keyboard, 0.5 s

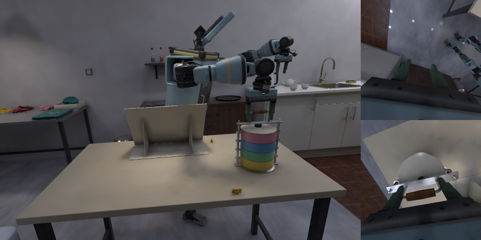R 327 237 777, 1 100 0, -100 1 -1, 86. L 744 97 1448, -2 99 14, -98 1 -19, 50. Base. Camera 1287, -1 29 96, 100 5 0

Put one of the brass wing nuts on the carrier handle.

R> r3 z16
